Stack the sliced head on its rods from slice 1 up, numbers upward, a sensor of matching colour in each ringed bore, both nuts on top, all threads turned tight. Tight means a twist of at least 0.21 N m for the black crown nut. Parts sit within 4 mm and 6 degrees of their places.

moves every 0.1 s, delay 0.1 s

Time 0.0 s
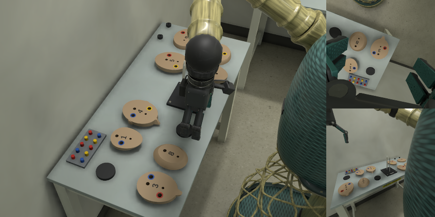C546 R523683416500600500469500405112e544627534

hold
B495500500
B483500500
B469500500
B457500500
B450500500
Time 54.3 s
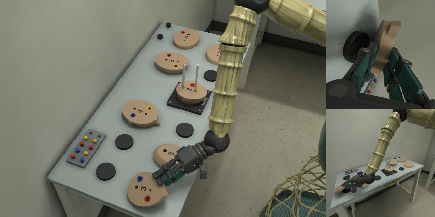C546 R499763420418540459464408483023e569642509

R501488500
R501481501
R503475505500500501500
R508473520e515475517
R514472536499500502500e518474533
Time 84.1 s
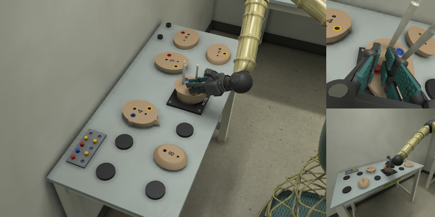C546 R531754525429553546555500584013e607663596

hold
R501500501
R502499500
R505493498
R508487495
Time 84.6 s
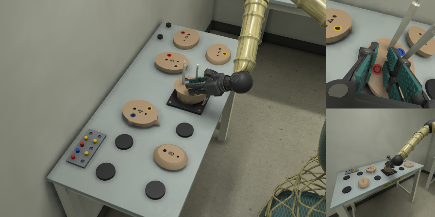C546 R532753525429553546554500584020e608662596

R508484493
R503484491500499500500
R493482489501492498500
R484480488502485495500
R478475489502480494500
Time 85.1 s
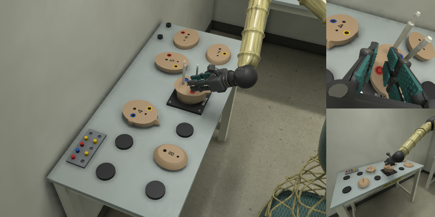C546 R532744520427554541547498588020e609657596

R475473489503476494500
R475474490504475496500
R478477492504477498500
R483483495503482499500
R489489497502488499500
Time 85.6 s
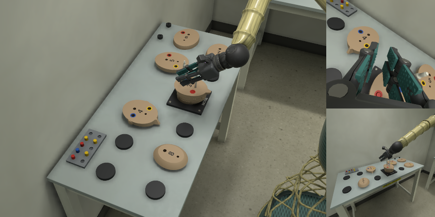C546 R519731515420559513507489599020e621646600

R495495499501494500500
R498498500
hold
hold
R495495498502494500540
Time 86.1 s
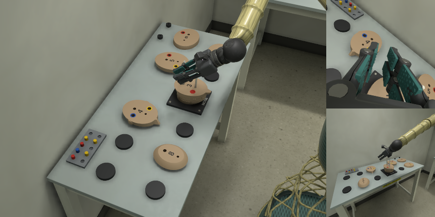C546 R517729515419559507499488599020e624644601

R488489497504487500540
R480483496506480502540
R474479496507474503540
R472477497509471505540
R470476498510470507540
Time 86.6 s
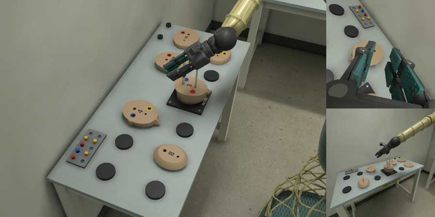C546 R507721513419556485467477592042e628639601

R469479501510470508540
R469481503510471509534
R468484505511471511500
R467487507511471512500
R467494509510472513500
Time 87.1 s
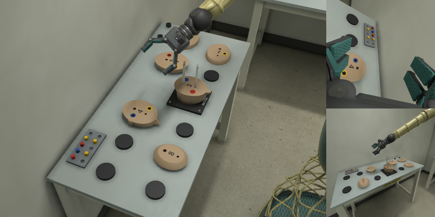C546 R487710514429548449430449549105e624627590

R468502511509473514500
R471512513509473514500
R476521513509473515500
R483528510507474516500
R490534509506474517500
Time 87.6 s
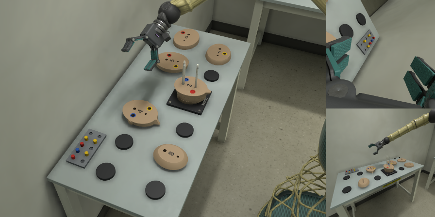C546 R474716520448543426432427505105e612642591

R496538507506474518500
R500540503505474518500
R503541500504474517500
R506543499503474517500
R508543497501475517500
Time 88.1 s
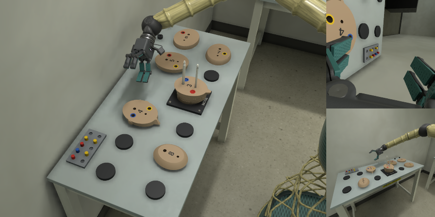C546 R473738523476539411468410469105e599670591

R509542496500477516500
R508534496500484511500
R506524497500491506500
R504512498
hold
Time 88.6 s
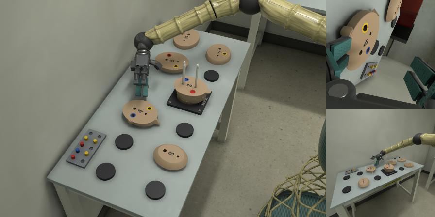C546 R477756522497536407499407464105e590689585

hold
hold
hold
R500508499
R500516498
R500520497
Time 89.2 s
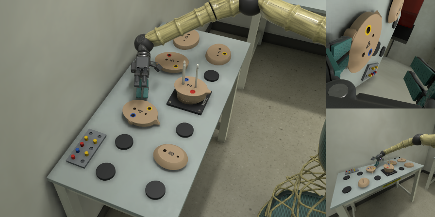C546 R477759521497537407499407463105e589690584

R500518496
R500512493e498509498
R500504491e499504499
R500500492499500500500e499503499
R500499494497500500500e501505500
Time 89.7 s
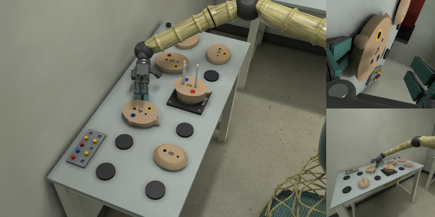C546 R477766518497536407499407464105e588695583

R500499498493500500500e502513501
R500498502489500501500
R500498503487500501500
R501498502487500500500
R500498498491500500500
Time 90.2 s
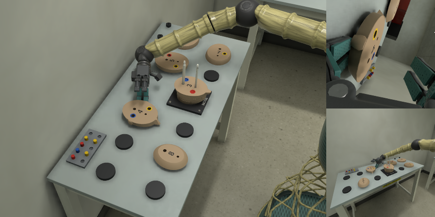C546 R477765519496520402499402480105e588703583

R500499494495500500500
R500499489
R500498488
R500495493
R500492499
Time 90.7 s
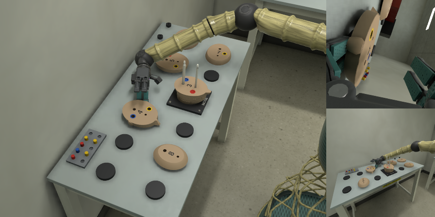C546 R477764515497513401499401487105e588707582

R500493501
hold
hold
hold
R500501496509500500460
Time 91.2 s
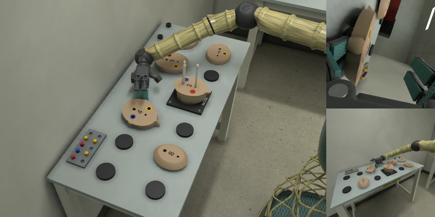C546 R477762516496513401499401487105e588706583

R500502492518500500460
R500500491518500500460
R500501492515500499460
R500501497509500499460
R500499500503500500460
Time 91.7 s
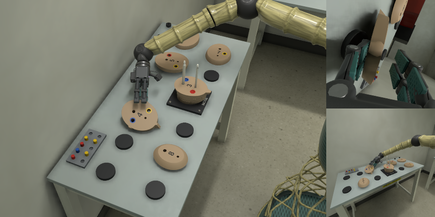C546 R476763512497538408498408462040e587693582

R501500500500500500472
R500498500
R500493500
R500487500
R500480500
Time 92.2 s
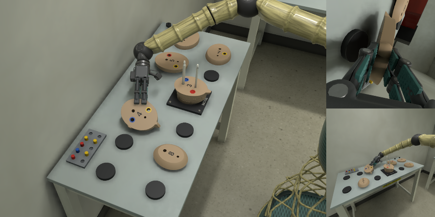C546 R477762512497539408498408461022e587691582

R502474501
R508465505
R516456511498500500500
R525454518495498500500e528481526
R532456523491497500500
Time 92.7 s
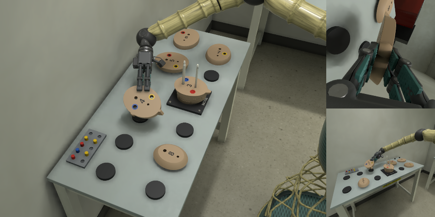C546 R482744516497538408498408462022e592680587

R536461527488496500500
R539464528487495500500
R542467529486495499500
R543470530486495499500
R544475531487495500500
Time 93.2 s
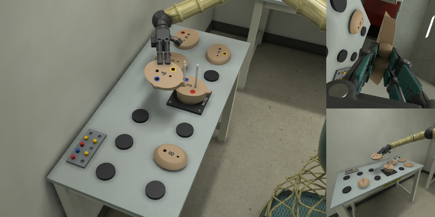C546 R503724531504518402500402482022e611676603

R544481531487496500500
R543491531489497499500
R540501528492497499500
R527511518
R512516508498499500500e508512505
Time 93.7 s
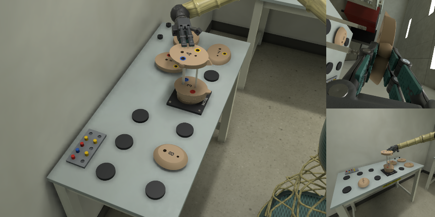C546 R526720548509500400500400500022e634681617

R503511502e502511502
R501503500e501506501
hold
hold
hold
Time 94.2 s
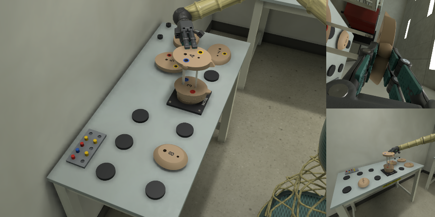C546 R527723549510500400500400500022e634684618

R500500499
hold
R500500498499500500500
hold
hold
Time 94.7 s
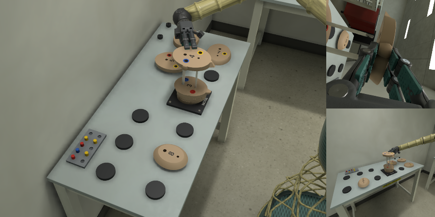C546 R527723548510500400500400500022e634684618

hold
R500500499498500500500
R500502500
R501504500498501499500
R501504500498501499500
R501504500498501500500
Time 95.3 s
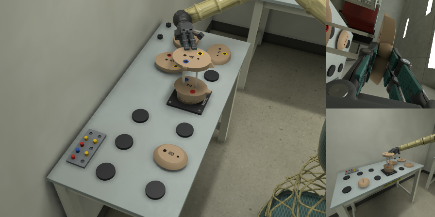C546 R527725549509497400499400503022e634685618

R500504499
R500505499499500500500
R500505499
R500504499
R500504499
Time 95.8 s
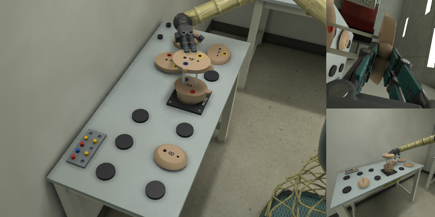C546 R527728549509496400500400504022e634687618

R500503499
hold
hold
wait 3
R501498500
hold
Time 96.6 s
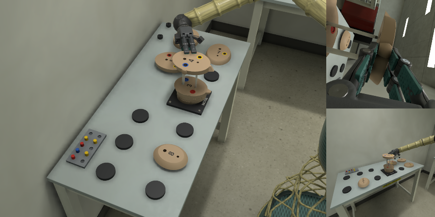C546 R527729549509497400500400503022e633687617

R501498499
hold
hold
R500505499
R500512499
R500517499
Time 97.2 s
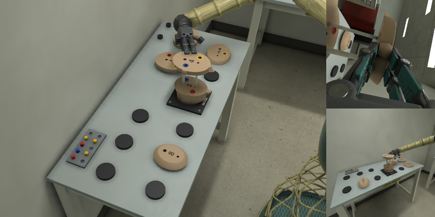C546 R527731549509497400500400503022e633688618

R500521499
R500528499
R500534499
R500532499
R500526499
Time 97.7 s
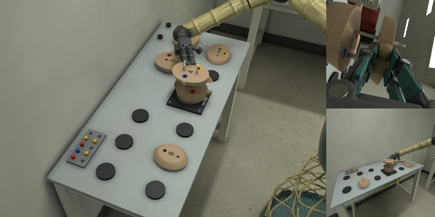C546 R527746549509496400500400504022e630694616

R500518499
R500511499
R501505499
hold
hold
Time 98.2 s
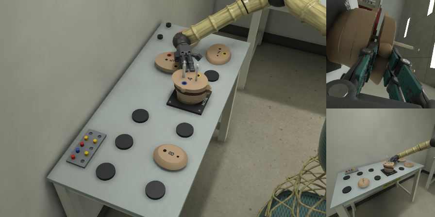C546 R527754549508497400500400503022e627698615

R500499499500499500510
R500499499500499500504
R500501500501500500500
R499501505504500500500
R499500511508500500500
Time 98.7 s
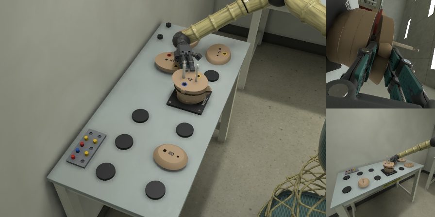C546 R527754549509500400500400500026e627697615

R499499514511500500500
R499498515511500501500
R498498515507500501500
R494498515
R483497513500502496500
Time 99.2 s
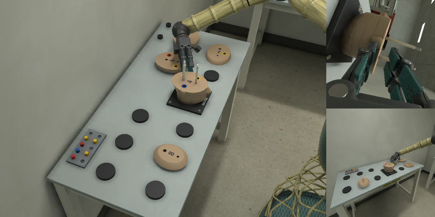C546 R525753558509514401502401486026e627691615

R469494510500505492500
R455492499500509488500e471502484
R445493487500512483500e467503480
R444496474500513480500e468500478
R446498465500515479500e471496479
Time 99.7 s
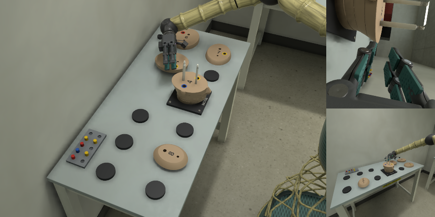C546 R501750555496513401473404489026e612692605

R450499460500516478500e475495481
R453499457499517478500e477490481
R456502453499517477500e478488480
R458503451500517476500e478486479
R459504451500518476500
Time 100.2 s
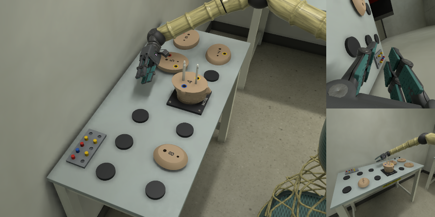C546 R477751534476517404437422501026e600689596

R460504450500518476500
R462506449500517476500
R463506448500517476500
R464506448500517476500
R466507447500517477500
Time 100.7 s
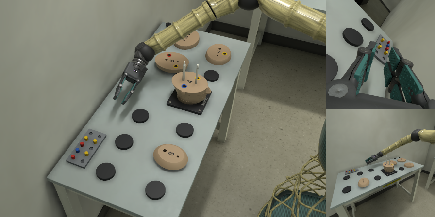C546 R454754504459534415412463528026e582678573

R466508447501516478500
R467510447501515479500
R469510448500514481500
R473512452500512484500
R480513464500509490500
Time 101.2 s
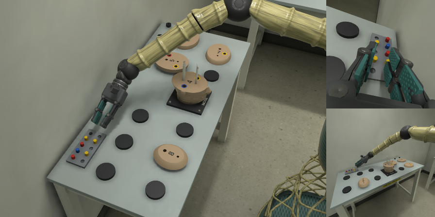C546 R437760477454550426414496551026e566673540

R488512476500505495500
R495507489
R499501496501501499500
R500499500
hold
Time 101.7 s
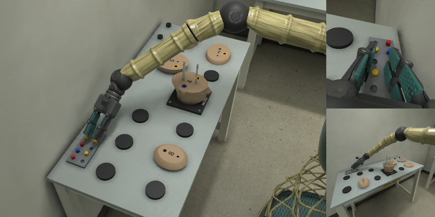C546 R433763470454553429416501554026e563675532

hold
hold
R500500501
hold
R500501501
hold
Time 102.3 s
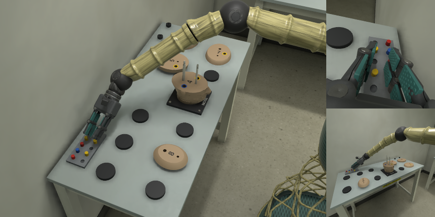C546 R433763470454553429416501555026e563675532

hold
hold
R500506499500500500494
R500512498
R500515498
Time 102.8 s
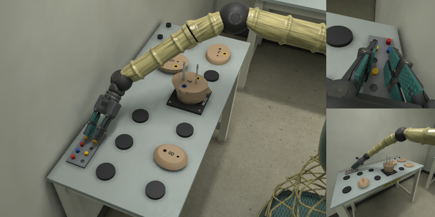C546 R433766470454553429416501555020e563678532

R501513499
R501507500
R500501500
hold
hold
R500500500
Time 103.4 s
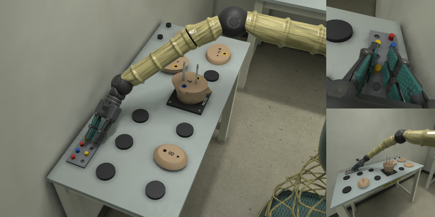C546 R433770470454553429416501555020e563680532

hold
hold
R500499499
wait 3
R500500500500500500480
hold
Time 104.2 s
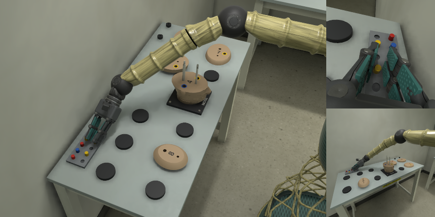C546 R433769470454553429416501555020e563680532

hold
hold
R501497500
R501491499
R498484504
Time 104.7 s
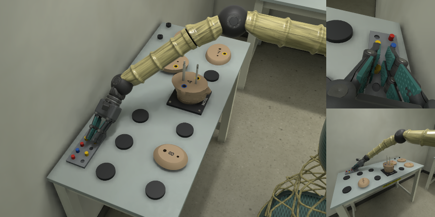C546 R433769470454553429416501555012e563680532

R494480513
R500479526
R513480540
R526480548499499500500
R534483548499497500500
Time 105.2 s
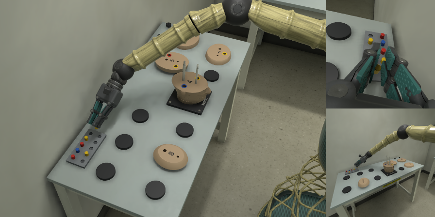C546 R436758484453553429417500555012e566672539

R538486545500496500500
R540487543500494499500
R542487542500493499500
R544488541500493499500
R546490540500493499500
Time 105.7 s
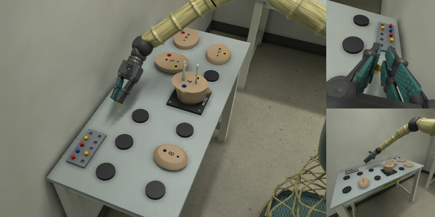C546 R460749511460552425412500547012e584655567

R546490539500493499500
R547490538500493500500
R548490537501493499500
R550491535501492499500
R551491533500492499500
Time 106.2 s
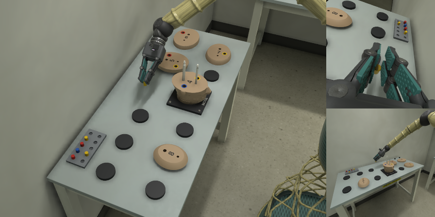C546 R486744532469553421407500537012e602645584

R551492530500493499500e536489526
R551493528500493499500e537489524
R548495524500494499500
R544497518500495499500
R542498511500495499500
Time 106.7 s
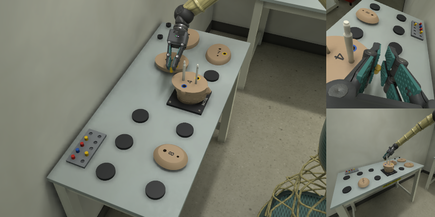C546 R511741545476552418404500528012e619639595

R543499507501495500500
R542501499
R538504487
R530507480500499499500
R518507479
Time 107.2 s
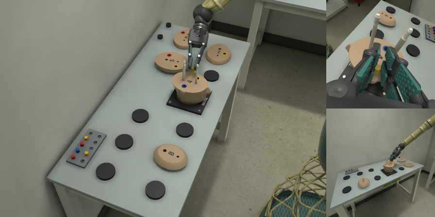C546 R534742543480553417403500523012e636634602

R509505484
hold
R501500498
hold
hold
hold
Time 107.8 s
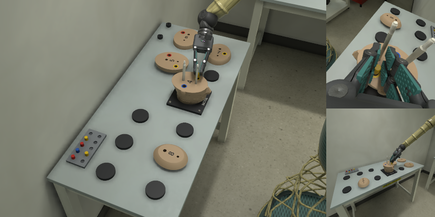C546 R536743539481553417403500523012e636634602

hold
R500501500
R499503500
R499505500
R500505499
R500505499
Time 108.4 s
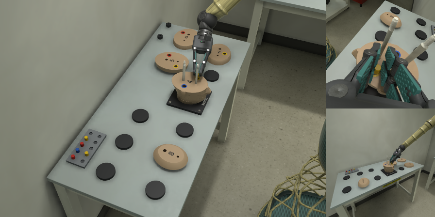C546 R536745539481553417403500523012e635635602

R500505499
R500505499
R500504500
R500502500
hold
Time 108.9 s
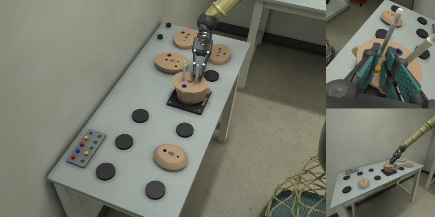C546 R536748539481553417403500523012e634636603

R500500499
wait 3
R500500499500500500510
R500500499500500500507
hold
hold
R501495503
